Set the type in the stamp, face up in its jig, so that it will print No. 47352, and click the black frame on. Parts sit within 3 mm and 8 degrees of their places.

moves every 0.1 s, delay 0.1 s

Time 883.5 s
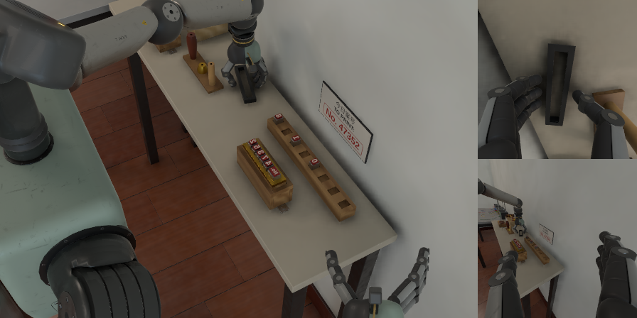C551 R558712364522507597596480480126t500425645i523574647m500574647r477574647e476721254 L505787556503600501402503479049t500534645i523467646m500467647r477467646e458691498

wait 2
Lt500497500i500503500m500504500r500503500
Lt500493500i500507500m500507500r500507500
Lt500490500i500510500m500510500r500510500
Lt500489500i500511500m500511500r500511500
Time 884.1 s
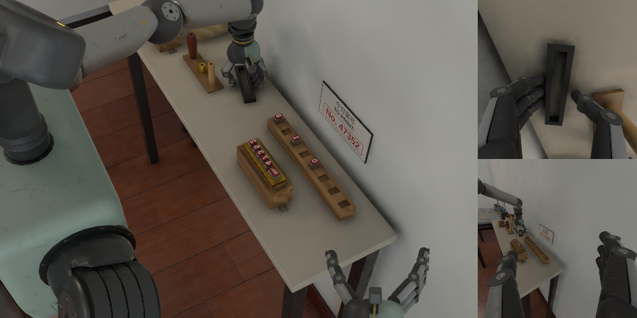C551 R558712364522507597596480480126t500425645i523574647m500574647r477574647e476721254 L505788556503600501402503479041t500530645i523471646m500471647r477471646e458691498

Lt500489497i500505499m500506499r500505499
Lt500474489i500513496m500514495r500513496
Lt500460477i500521492m500522491r500521492
Lt500458474i500524491m500525490r500524491
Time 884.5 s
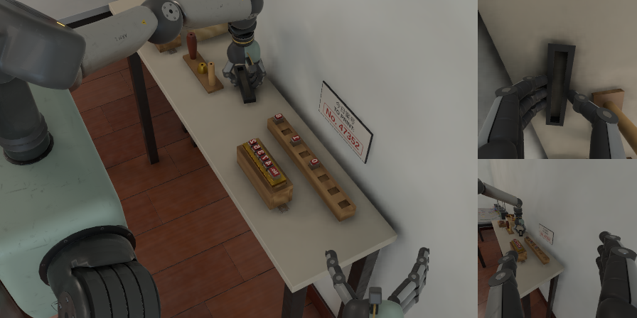C551 R558712364522507597596480480126t500425645i523574647m500574647r477574647e476721254 L505788556503600501402503479029t500524644i523477646m500477646r477477646e458691498

Lt500458474i500525490m500526490r500525490
Lt500459475r500526490
Li500526490
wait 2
L498486498
L498471498
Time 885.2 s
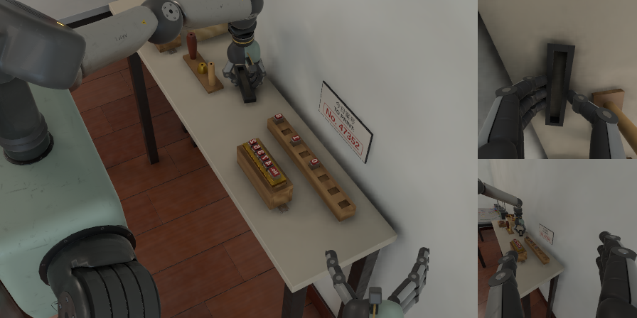C551 R558712364522507597596480480126t500425645i523574647m500574647r477574647e476721254 L505787556503600501402503479028t500522643i523477646m500477646r477477646e457690499

L497457498500499500500
L497451495499498500500
L500451485499496500500
L502457472500495501500e476468515
